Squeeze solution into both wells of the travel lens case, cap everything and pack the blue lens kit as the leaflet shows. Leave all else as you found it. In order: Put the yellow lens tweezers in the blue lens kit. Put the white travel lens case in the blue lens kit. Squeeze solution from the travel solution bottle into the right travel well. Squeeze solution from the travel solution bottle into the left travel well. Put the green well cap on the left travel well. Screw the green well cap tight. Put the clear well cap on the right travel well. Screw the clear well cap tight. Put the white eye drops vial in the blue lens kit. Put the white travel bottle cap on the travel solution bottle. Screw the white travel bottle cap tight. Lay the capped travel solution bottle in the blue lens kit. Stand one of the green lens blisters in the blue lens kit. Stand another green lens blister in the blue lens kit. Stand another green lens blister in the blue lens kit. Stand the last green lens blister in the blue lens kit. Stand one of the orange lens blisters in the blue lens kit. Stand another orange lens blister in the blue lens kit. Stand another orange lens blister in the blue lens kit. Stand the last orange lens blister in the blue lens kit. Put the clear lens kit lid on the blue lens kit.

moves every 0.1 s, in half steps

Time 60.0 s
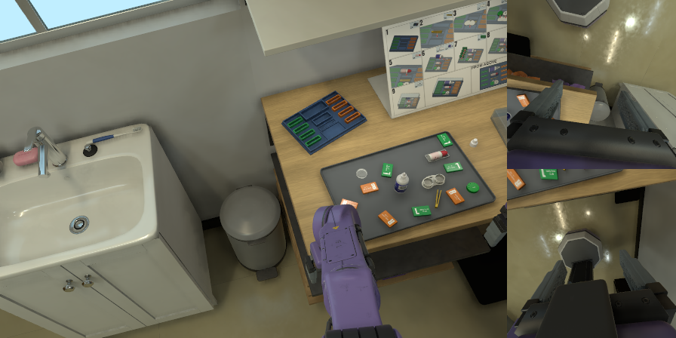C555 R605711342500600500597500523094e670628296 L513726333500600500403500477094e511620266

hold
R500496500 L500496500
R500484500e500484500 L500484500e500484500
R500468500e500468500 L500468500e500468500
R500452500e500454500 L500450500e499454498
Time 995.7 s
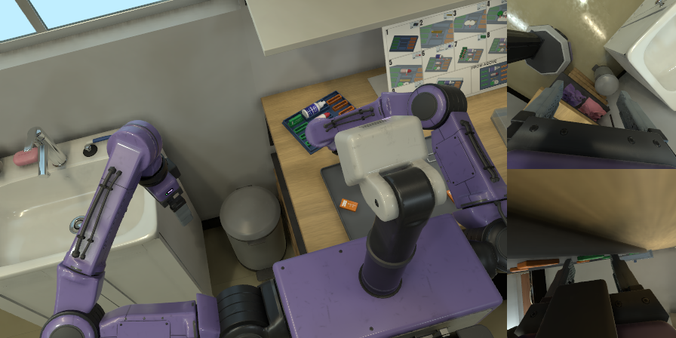C555 R560752416580555475529500596063e571668396 L429688361500600500431500573093e397674294

hold
hold
R500500500500500500496
hold
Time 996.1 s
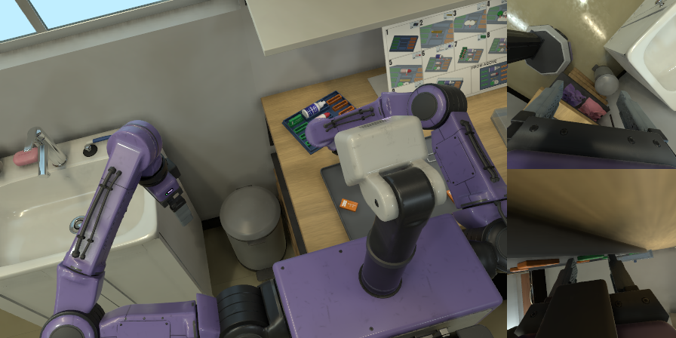C555 R560752416580555475529500596055e571668396 L429688361500600500431500573093e397673294

R500500500500500500496
hold
R500500500500500500496
hold
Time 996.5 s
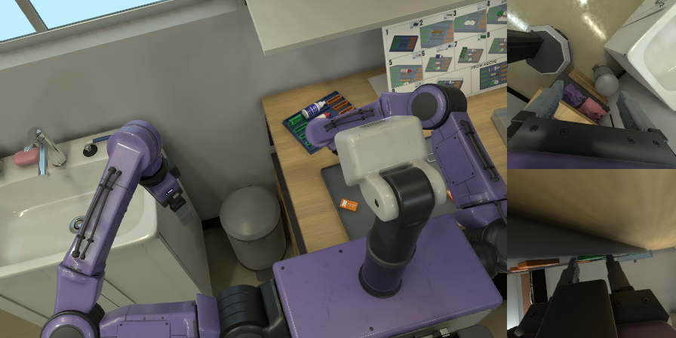C555 R560752416580555475529500596047e571668396 L429688361500600500431500573093e397673294

R502500499500500500496
hold
R500500500500500500496
hold
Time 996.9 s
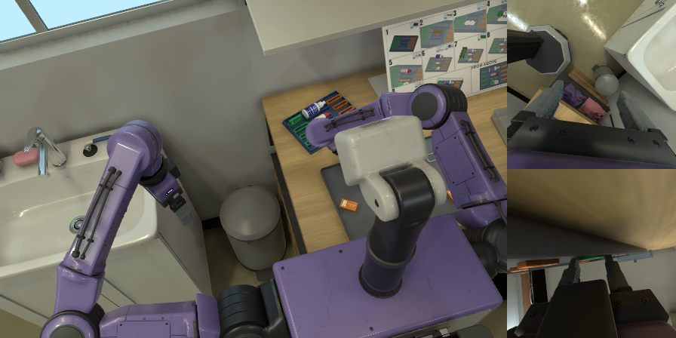C555 R560752416580555475529500596044e571668396 L429688361500600500431499573093e397673294

R500500500
hold
hold
R500480500
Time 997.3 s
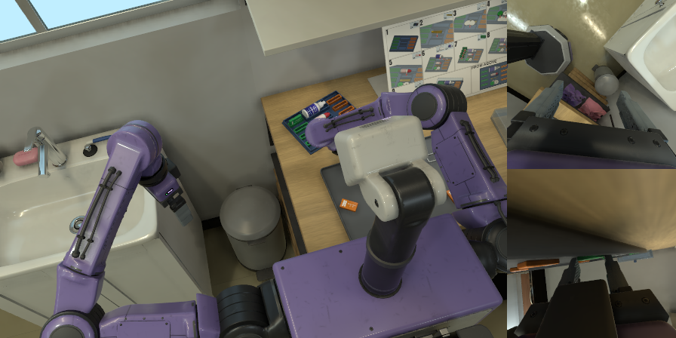C555 R560752416580555475529500596044e571668396 L429688361500600500431500573093e397673294

R497458504503502501500
R476440520518504514500
R452436539533508528500e528450484
R427452557548512544500e540462490
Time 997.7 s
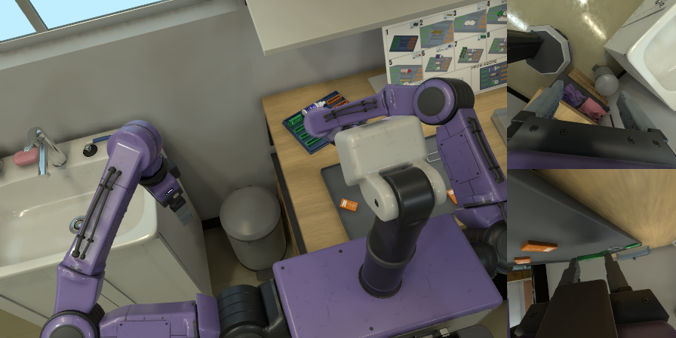C555 R557744418577560478531496595044e573661393 L429688361500600500431500573093e397673294

R417472567554516552500e542476495
R410490572556518557500e539486499
R407496573555520560500e538494502
R403496575554522563500e539498503
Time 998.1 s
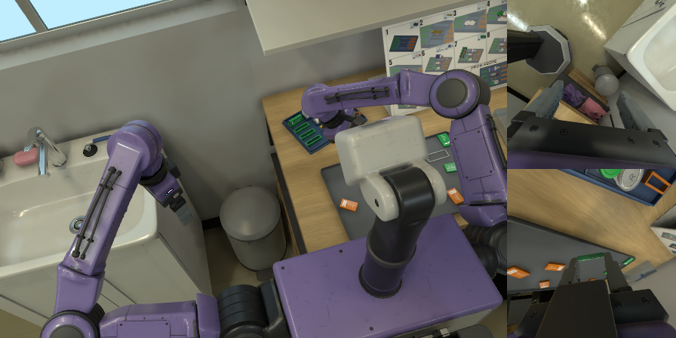C555 R540739431549587498547476585044e580657393 L429688361500600500431500573093e397674294

R403494575551524564500e539502503
R403492575548524568500e537502504
R404492573546524569500e535506503
R402492573543524571500e531510505
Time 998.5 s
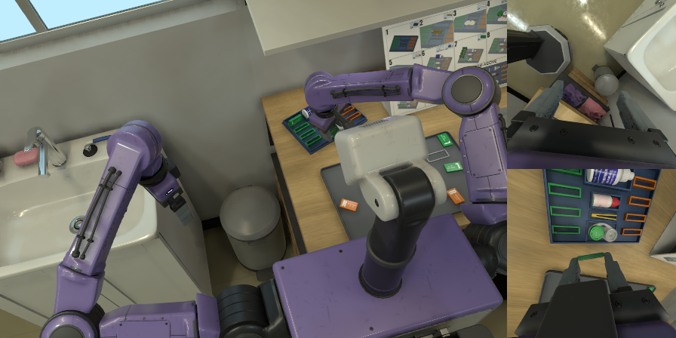C555 R523738445513597522569476568044e585658394 L429688361500600501431500573093e396673294

R406496572539524572500e526518508
R412510566533520569500e517524512
R426528558528516560500e506530513
R451538537517510541500
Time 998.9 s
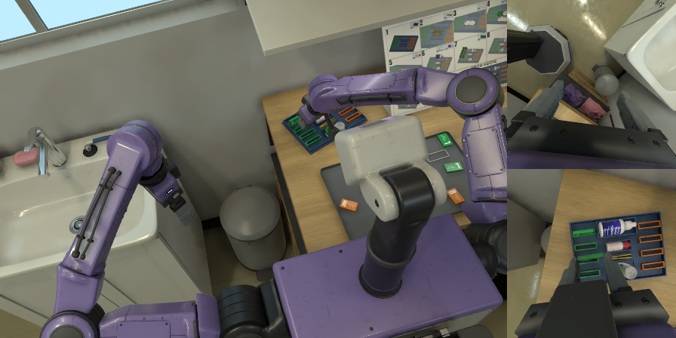C555 R507739457479588542584494554044e588662395 L429688361500600501431499573093e396673294

R475538517
R493526503503502507500
hold
R501506497501500502500
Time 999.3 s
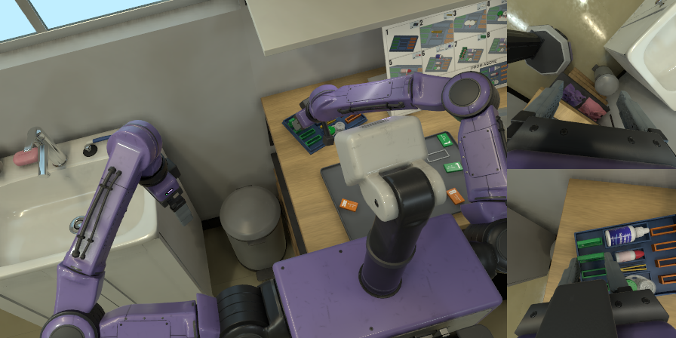C555 R504744459472584546585500552044e587664396 L429688361500600500431500573093e397674294

hold
hold
R501504502
R499510503
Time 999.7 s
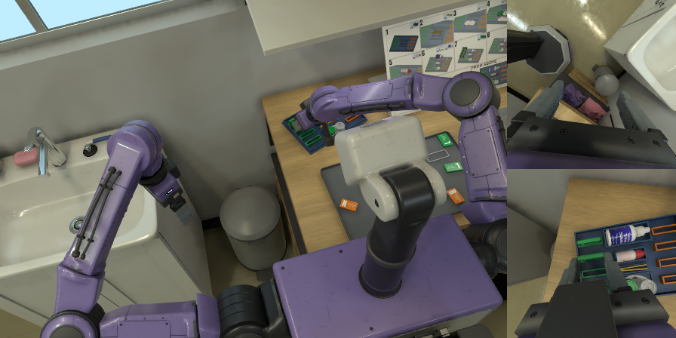C555 R504744459471584547585500552044e587665396 L429688361500600500431500573093e397674294

R498516501
R500520500
R500520500
R500520500
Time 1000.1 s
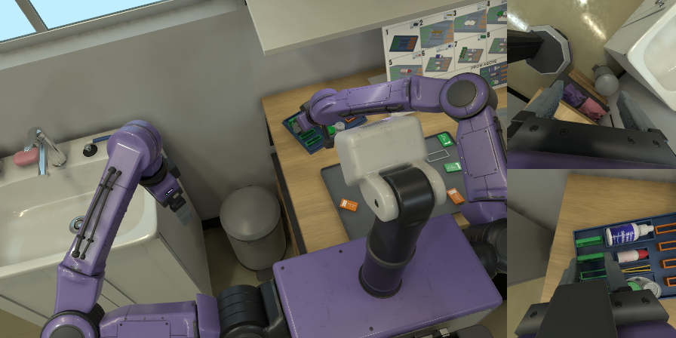C555 R504748459471584547585500552044e586666397 L429688361500600500431500573093e397674294

R500516500
R500510500
hold
R500502500
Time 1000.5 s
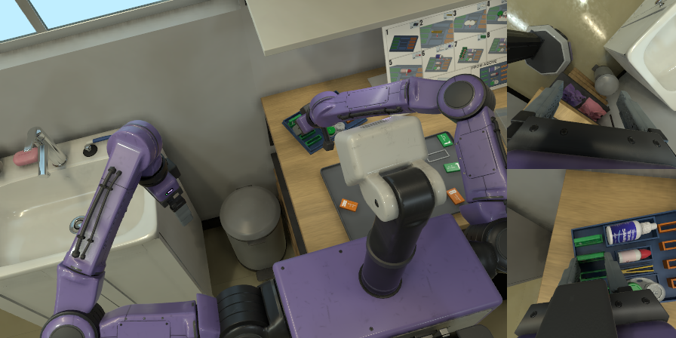C555 R504750459472584547585500552044e586667397 L429688361500600500431499573093e397674294

hold
hold
R500502500500500500514
R500502500500500500505
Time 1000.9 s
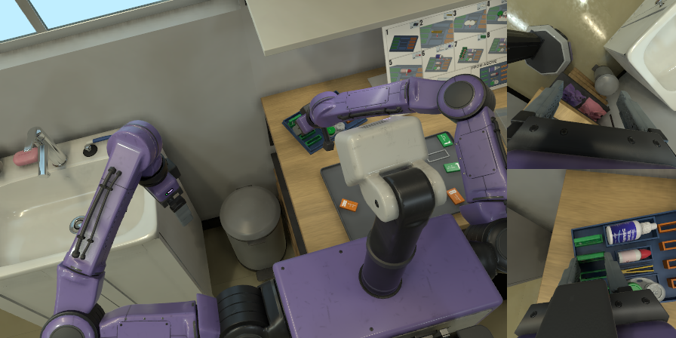C555 R504750459472584547585500552044e586667397 L429688361500600501431499573093e397674294

R500500500
hold
hold
hold
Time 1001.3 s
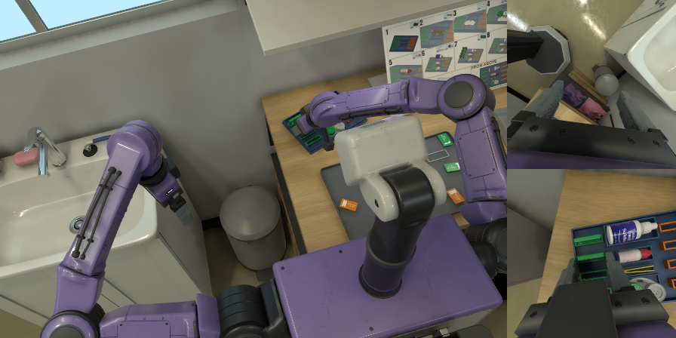C555 R504750459471584547585500552049e586667397 L429688361500600500431500573093e397674294

hold
hold
R500478500
R505456497499498498504e515484495
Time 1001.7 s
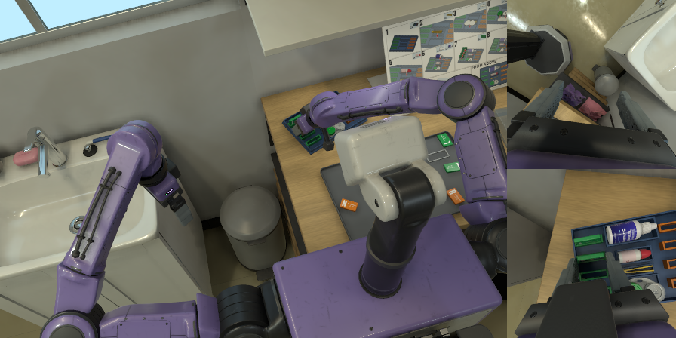C555 R504749459472584547585500552049e586666397 L429688361500600500431500573093e397674294

R539436493498490486500e539470488
R579432484497480470500e560464482
R618448477497470457500e576464477
R640470473494464450500e582474476
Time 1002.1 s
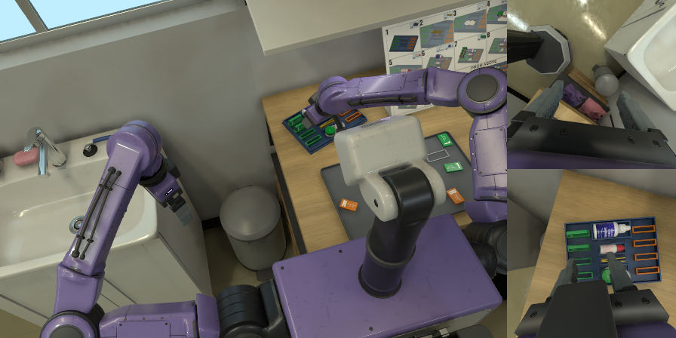C555 R512739458477587544581491559053e595660394 L429688361500600500431500573093e396674294

R653490471489460445500e581484475
R656500470487458444503e576490475
R656504470485456445500e573494472
R658502469483456446500e570496471
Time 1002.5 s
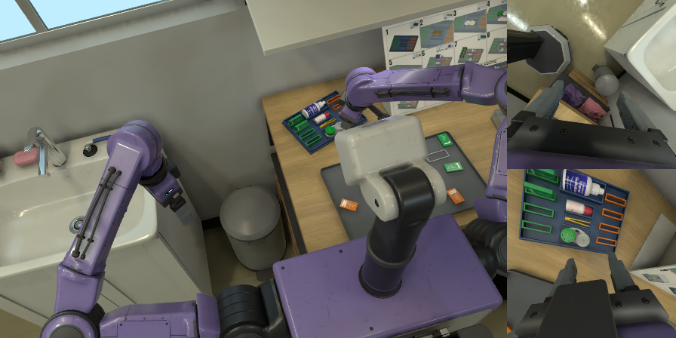C555 R543737452499594535553471579056e610658389 L429688361500600500431500573093e397674294

R658502469479456448500e568500470
R657502467475456448503e565504469
R658502469473456449500e562508468
R656500470471456449500e559510465
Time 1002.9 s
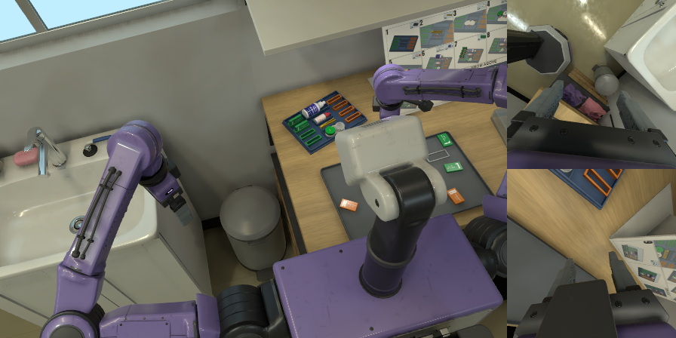C555 R567737447518595527524470592059e623659383 L429688361500600500431500573093e396674294

R658502469469456453500e557514466
R654508469467458454504e554518465
R641518470467462458500e546520471
R621528475470468465500e537526480
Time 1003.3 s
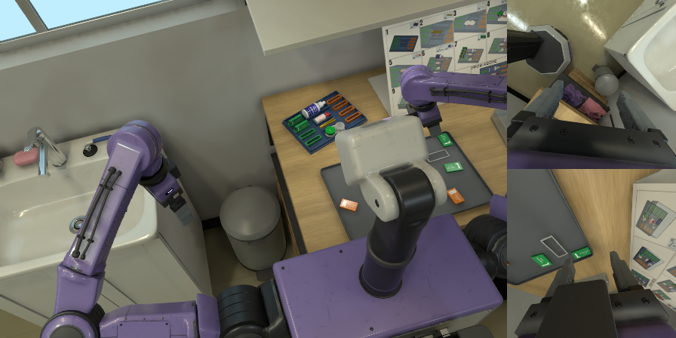C555 R597738441540590516487488599063e633662377 L429688361500600500431500573093e397674294

R581534484479480475500e523522491
R544534490489490485500
R518524496
hold
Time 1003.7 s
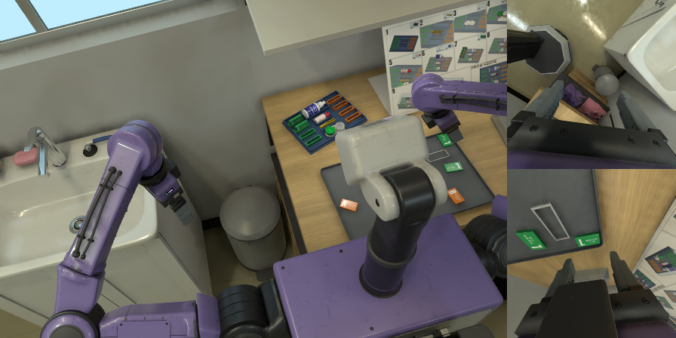C555 R608744438549587511477500597063e636666376 L429688361500600500431500573093e396674294

hold
hold
R499506498500500500460
R499514498500498500460
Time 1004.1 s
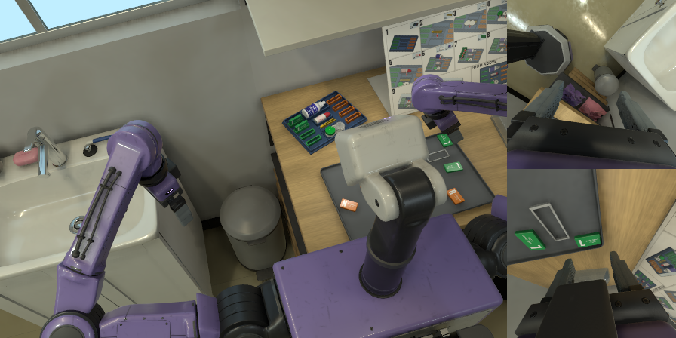C555 R608744438549587511477500597058e636666376 L429688361500600501431499573093e396673294

R499522498500498500460
R499526498500498500480
R500528500
R500526500
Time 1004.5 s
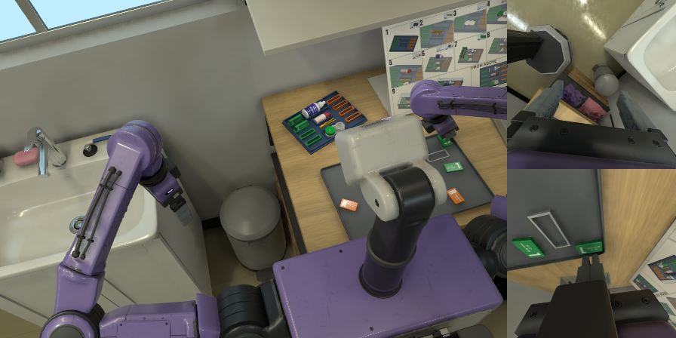C555 R608748438549586512476500597004e635667377 L429688361500600500431499573093e396673294

R500522500
R500516500
hold
hold
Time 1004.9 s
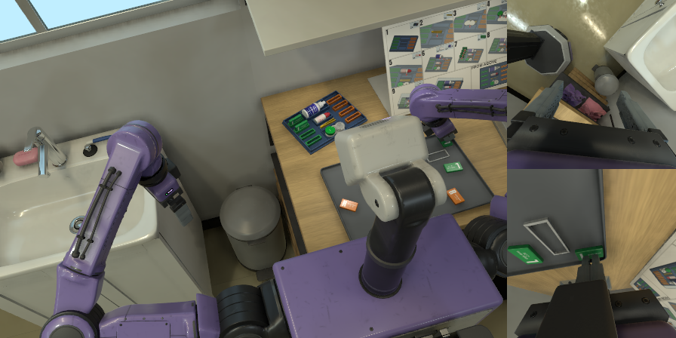C555 R608751438549586512476500597004e635667378 L429688361500600501431499573093e396673294

hold
R496506495
R489506492
R479506488
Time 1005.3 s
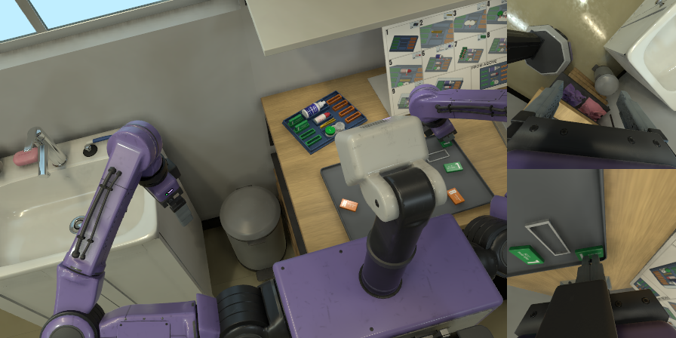C555 R607751438549586513476499597004e635667378 L429688361500600501431499573093e396673294

R471506485
R462506485e482494513
R456506486498500501500e479496517
R454506487
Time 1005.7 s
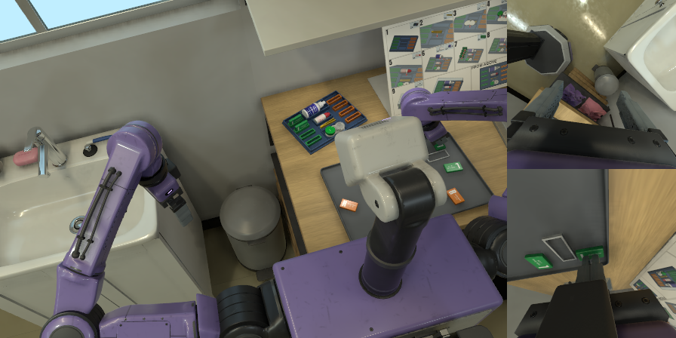C555 R601751435549586513476499597004e631666380 L429688361500600501431499573093e396674294

R454506487
R454506487
R453506485
R452506488
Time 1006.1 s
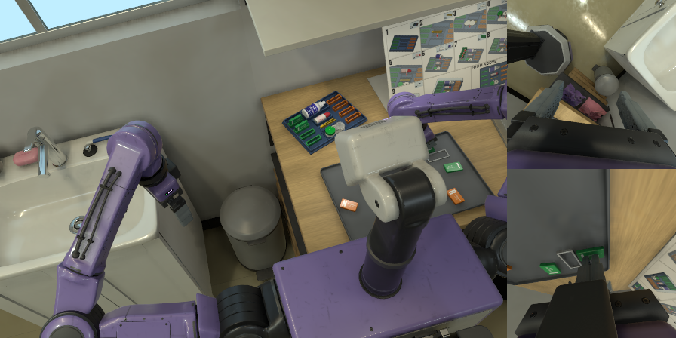C555 R593751433549586512476500597004e626663384 L429688361500600501431499573093e396673294

R454506487
R457506485
R462506481
R470506474e489500505
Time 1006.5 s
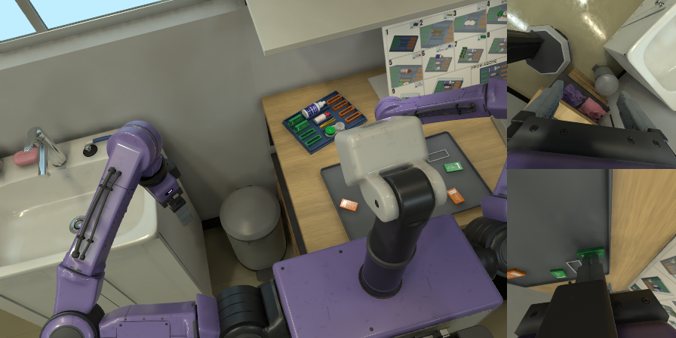C555 R585751430549586512476500597004e620661386 L429688361500600501431499573093e396673294

R477506471
R482506471
R488506475
R492506484
